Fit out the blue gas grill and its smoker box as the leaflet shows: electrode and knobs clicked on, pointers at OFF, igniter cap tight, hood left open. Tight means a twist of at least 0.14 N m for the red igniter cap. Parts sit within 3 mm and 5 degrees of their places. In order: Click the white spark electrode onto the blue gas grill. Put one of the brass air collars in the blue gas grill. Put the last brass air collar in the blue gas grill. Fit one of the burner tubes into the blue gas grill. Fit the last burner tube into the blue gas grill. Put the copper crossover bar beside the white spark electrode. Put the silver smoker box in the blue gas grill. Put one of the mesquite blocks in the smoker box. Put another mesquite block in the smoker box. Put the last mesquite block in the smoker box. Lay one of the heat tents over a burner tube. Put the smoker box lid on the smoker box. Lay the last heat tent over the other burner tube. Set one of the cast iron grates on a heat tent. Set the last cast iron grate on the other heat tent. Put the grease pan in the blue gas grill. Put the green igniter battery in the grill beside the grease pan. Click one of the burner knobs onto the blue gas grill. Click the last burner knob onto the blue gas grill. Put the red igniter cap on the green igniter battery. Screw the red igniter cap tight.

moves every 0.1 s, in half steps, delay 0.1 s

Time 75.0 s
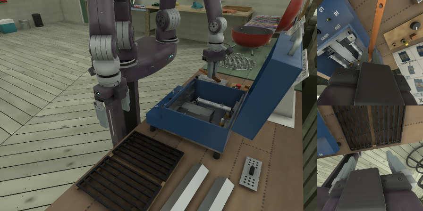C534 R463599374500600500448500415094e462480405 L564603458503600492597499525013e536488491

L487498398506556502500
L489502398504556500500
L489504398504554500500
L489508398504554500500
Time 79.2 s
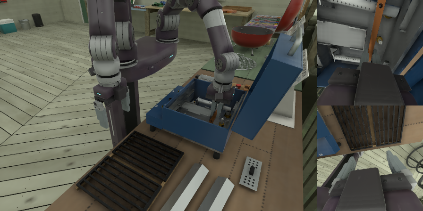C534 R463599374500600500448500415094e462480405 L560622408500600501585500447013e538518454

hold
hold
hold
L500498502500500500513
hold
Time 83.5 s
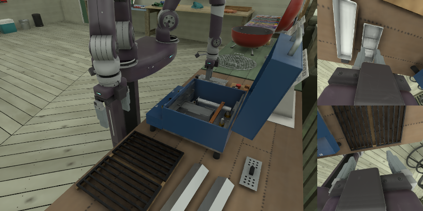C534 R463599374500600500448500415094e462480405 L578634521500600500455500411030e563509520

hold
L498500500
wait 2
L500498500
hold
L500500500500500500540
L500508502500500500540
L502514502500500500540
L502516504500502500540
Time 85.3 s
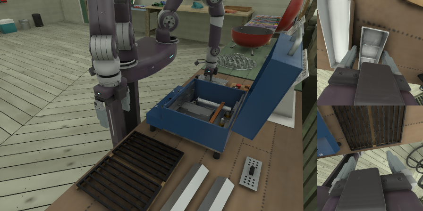C534 R463599374500600500448500415094e462479404 L578647522499600500454500411076e565521521

L498498502500500498460
L498500502500500500460
L498500500500500500460
L500500500500500500490
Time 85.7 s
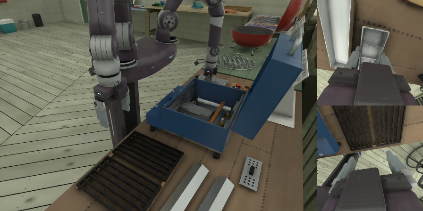C534 R463599374500600500448500415094e462479404 L578647522500600500454500411055e565521521

L500500500500500500490
L500500500500500500490
hold
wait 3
L500484500
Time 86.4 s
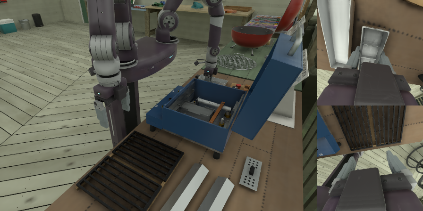C534 R463599374500600500448500415094e462479404 L578647522500600500454500411056e565521521

L498464498
L492440486
L487422472
L483412461
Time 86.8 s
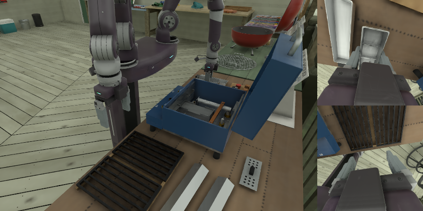C534 R463599374500600500448500415094e462479404 L577638520500600500454500411056e562515519

L482410453
L478416443
L474422431498502502500
L471434421
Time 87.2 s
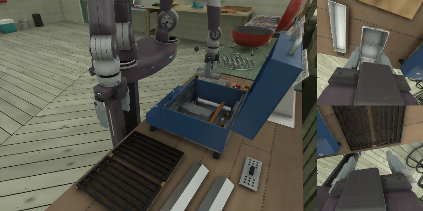C534 R463599374500600500448500415094e462479404 L573619509501600501454501411056e550498513

Re502500500 L469444415498502502500e463456459
Re500500502 L469448411498504504500e475458457
L469452409
L469458409498502502500
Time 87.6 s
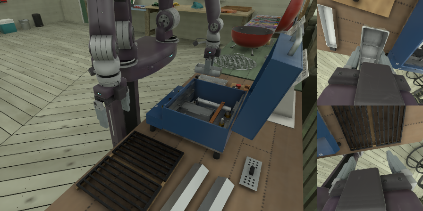C534 R463599374500600500448500415094e462479404 L567607490500600501452501412056e541488504

L467462405498502502500
L467470401498504502500
L469480399
L471490397498504502500
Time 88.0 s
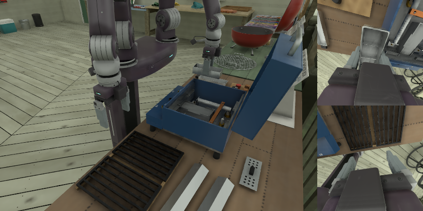C534 R463599374500600500448500415094e462479405 L560600469500600502451501413056e534485496

L471498397496504500500
L471504397
L471508397496502500500
L469514399
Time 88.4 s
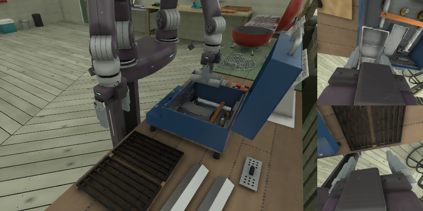C534 R463599374500600500448500415094e462479405 L555600447500600501449501414056e532488485

L469522403498502500500
L467540421
L464556443496502502500
L469554469
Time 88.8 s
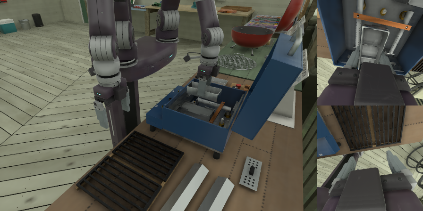C534 R463599374500600500448500415094e462479405 L547609427500600501448501415056e530498468

L478544487
L488532498
L496522500
L498510502500500500500
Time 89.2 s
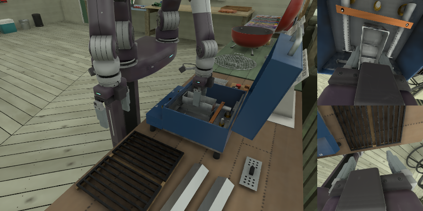C534 R463599374500600500448500415094e462479405 L544617425500600500447500415056e530503464

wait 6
L500498504
hold
hold
hold
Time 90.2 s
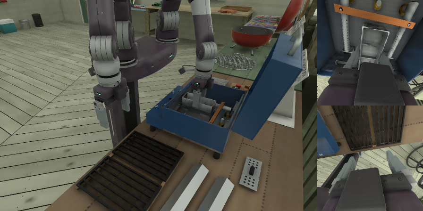C534 R463599374500600500448500415094e462479405 L544618425500600500447500415056e530504463

L498500504502500494500
L498502506504500490500
L496504506506500488500
L496504506506500490500
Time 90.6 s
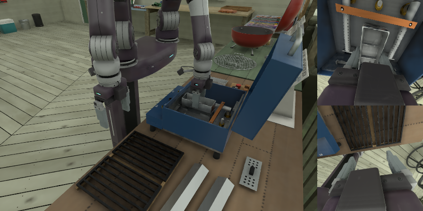C534 R463599374500600500448500415094e462479405 L544618426504600502448504415056e529504463

L496504504504500494500
L500504502
L500504502
L500504502
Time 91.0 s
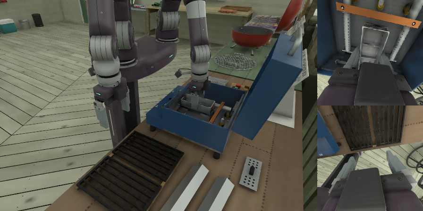C534 R463599374500600500448500415094e462479405 L544620426508600505448509415056e527506461

L496500504
L494498506
hold
L498500504502500502500
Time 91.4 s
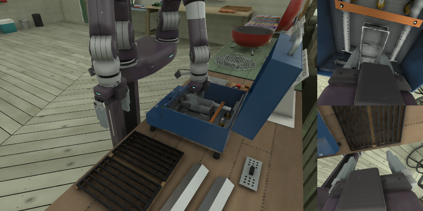C534 R463599374500600500448500415094e462479405 L543621426508600505448509415056e527506461

L498502504504500506500
L498502504504500506500
L498500500
L496498498
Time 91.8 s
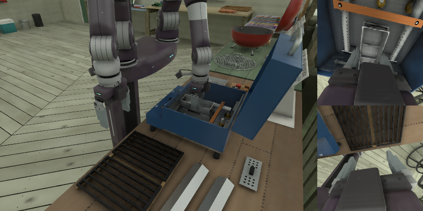C534 R463599374500600500448500415094e462479405 L543621426505600507448509415056e528507460

L498498498496500502500
L500500500494500504500
L500500502490500508500
L500500504490500508500
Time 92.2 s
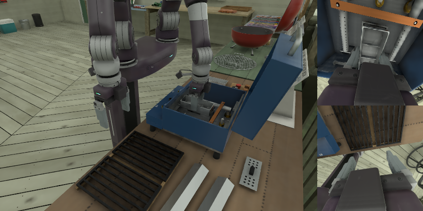C534 R463599374500600500448500415094e462479405 L543622426503600504448505415056e528507460

L500502504494500504500
L500502504
L502502504
L502502504
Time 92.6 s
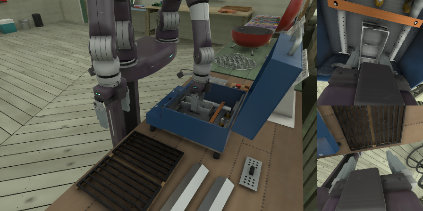C534 R463599374500600500448500415094e462479405 L543623426500600500448500415056e530507462

hold
hold
hold
L500500502500500500513
hold
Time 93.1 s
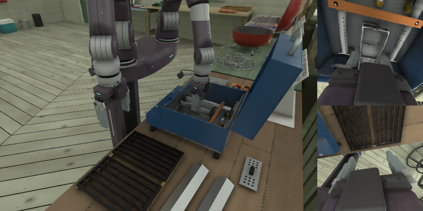C534 R463599374500600500448500415094e462479405 L543623426500600500448500415056e530507462

hold
hold
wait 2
Re500508514 L498488504
L498476504
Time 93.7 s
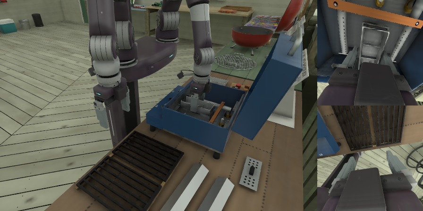C534 R463599374500600500448500415094e462480406 L543623426500600500448500415069e530507462

L500462502
L506452504
L529448525500498500500
L559446544500496500500
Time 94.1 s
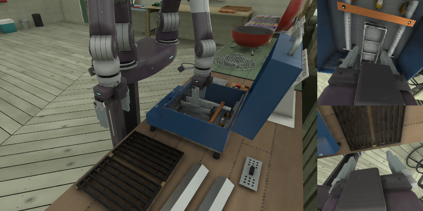C534 R463599374500600500448500415094e462480406 L544615427500600500448500415069e529503465

L576446557502496502500
L580452561502496502500
L584462563502494500500
L588474565502494498500
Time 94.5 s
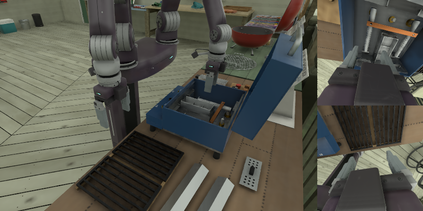C534 R463599374500600500448500415094e462480406 L560604439499600499451499413069e535495476

L590488567502494498500
L590500567
L590510567500496498500
L590518567500494498500
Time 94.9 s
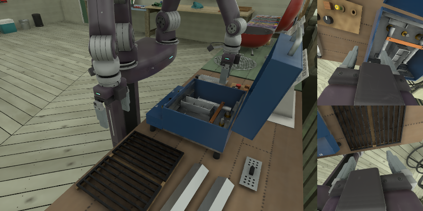C534 R463599374500600500448500415094e462480406 L579602453499600500454499411069e544493484

L588526569502494498500
L588532567502494498500
L586536567
L584540565500496498500
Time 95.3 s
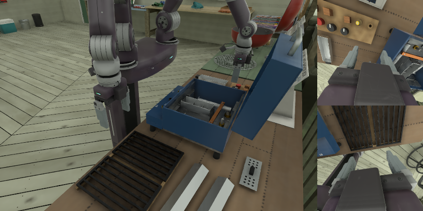C534 R463599374500600500448500415094e462480406 L598608467499600500458499409069e556499490

L580546563500494498500
L576554561
L564568552502496496500
L549578542
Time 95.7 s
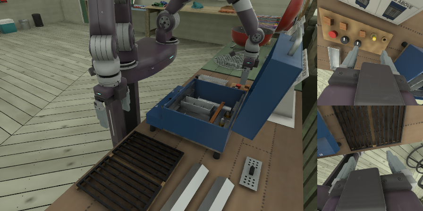C534 R463599374500600500448500415094e462480406 L614619480499600499461499408069e568509495

L529570529
L515556519
L508538508
L502526502
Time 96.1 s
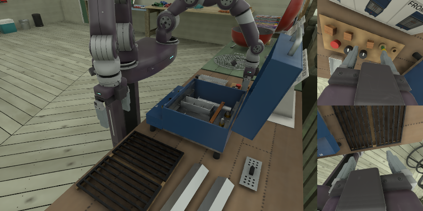C534 R463599374500600500448500415094e462480406 L620633485499600500461500408069e576522498

L500512500
L498504502
hold
hold
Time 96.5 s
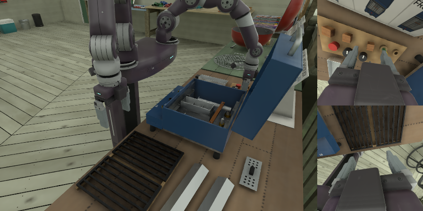C534 R463599374500600500448500415094e462480406 L620635485500600500461500408069e577524497

hold
L498506500500502500476
L498514500
L498516500
L498518500
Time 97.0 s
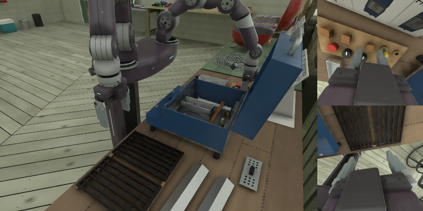C534 R463599374500600500448500415094e462480406 L620637485500600500461500408045e578526497

L498522500
L498526500
L498526502
L500522502
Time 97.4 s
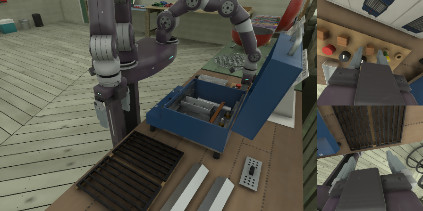C534 R463599374500600500448500415094e462480406 L620643485500600500461500408045e579530497

L500512502
hold
hold
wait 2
L498500500498500500460
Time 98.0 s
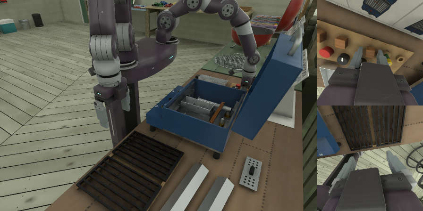C534 R463599374500600500448500415094e462480406 L620645485500600500461500408045e579532497

L498500500498500500460
L498498502500500500461
hold
hold
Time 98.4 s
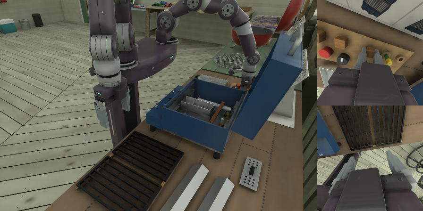C534 R463599374500600500448500415094e462480406 L620645485500600500461500408024e579532497

hold
L500484500
L498464498
L492440490
L483422479
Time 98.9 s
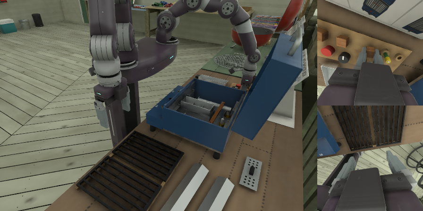C534 R463599374500600500448500415094e462480406 L620642485500600500461500408024e579529497

L473412469
L461412461500502502500
L450420452500504502500
L442430446500506502500
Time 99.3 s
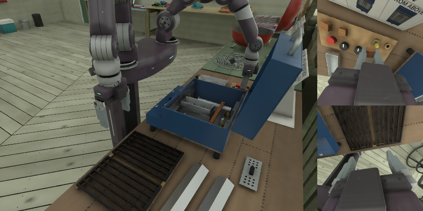C534 R463599374500600500448500415094e462480406 L615624478501600500460500408024e571514494

L438434442500506502500
L436438440500504502500
L434442438500504502500
L430448436500506502500
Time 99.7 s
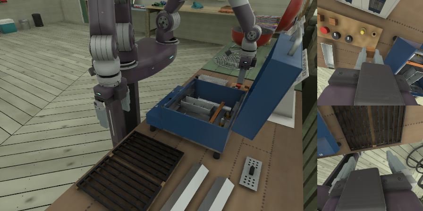C534 R463599374500600500448500415094e462480406 L602610466501600500457501410024e560502489

L428458434498506502500
L426466431498506502500
L426474429
L424482427500504502500
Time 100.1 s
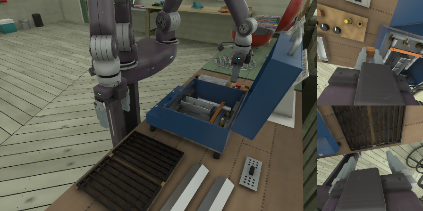C534 R463599374500600500448500415094e462480406 L587601451501600500453501412024e549496484

L422492429500506502500
L420500429498506502500
L418504429498504502500
L420510433498504502500
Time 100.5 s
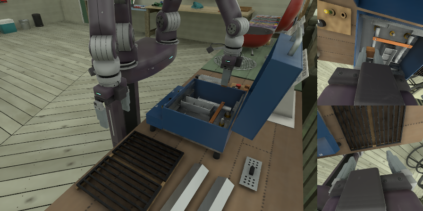C534 R463599374500600500448500415094e462480406 L571599435501600501450501413024e540495476

L426524441498504502500
L438538452
L457542469498502500500
L476540487
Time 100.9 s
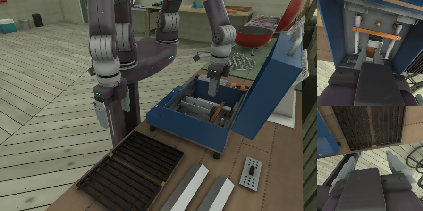C534 R463599374500600500448500415094e462480406 L556604422500600501448501415024e534499467

L488532498
L496522500
L500512502
L500504502
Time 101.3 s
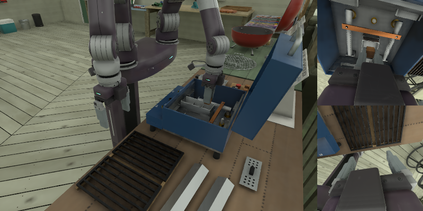C534 R463599374500600500448500415094e462480406 L553611420500600500447500415024e533504464

hold
hold
hold
L500504504
L500510504
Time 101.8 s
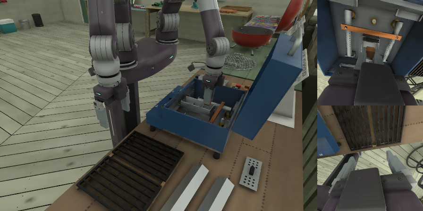C534 R463599374500600500448500415094e462480406 L553612420500600500447500415024e534504464

L500508504500498498500
hold
L500498502500500500500
hold
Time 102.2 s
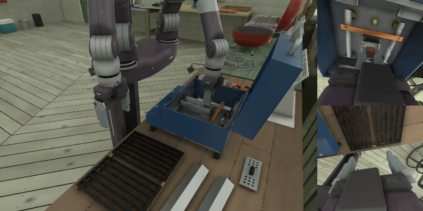C534 R463599374500600500448500415094e462480406 L553614420501600500448501415024e534505463

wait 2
L500500502
L500502502
L500508502
L500516504
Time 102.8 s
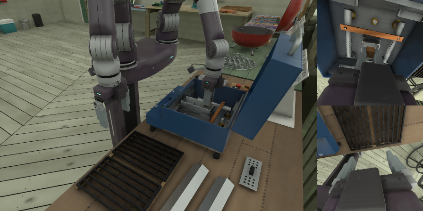C534 R463599374500600500448500415094e462480406 L553614420501600500448501415024e534505463

L500526504
L500532502
L500528502
L500522502
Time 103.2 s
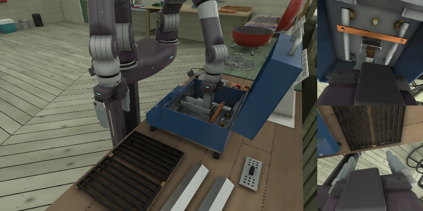C534 R463599374500600500448500415094e462480406 L553620420500600500448501415024e535509461

L500512502
hold
hold
L498500504500502500500
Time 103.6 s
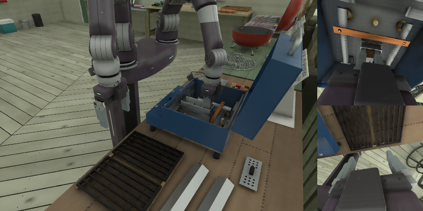C534 R463599374500600500448500415094e462480406 L553622420501600500448500415024e535511460

hold
L500502504500500500500
L500502504500500500510
L500500502500500500505
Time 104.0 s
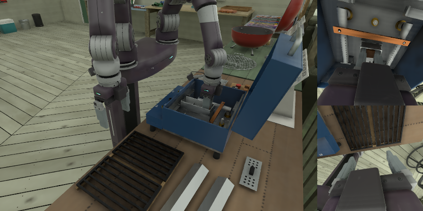C534 R463599374500600500448500415094e462480406 L553623420500600500447500415031e535511460

L500500502
L500500502500500500497
hold
hold
L500488502
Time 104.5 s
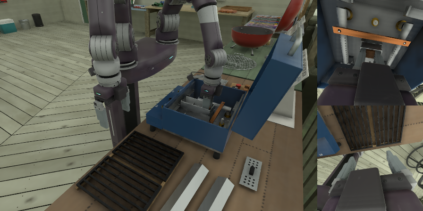C534 R463599374500600500448500415094e462480406 L553623420500600500447500415028e535511460

L500476502
L498462502
L504454508
L527448531
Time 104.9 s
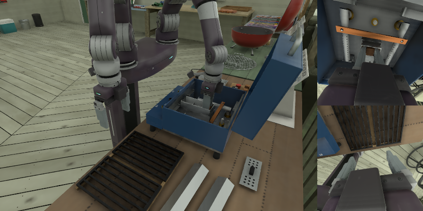C534 R463599374500600500448500415094e462480406 L553618420500600500447500415028e535508461

L554448556500498500500
L570452568
L574458575500498498500
L577468579
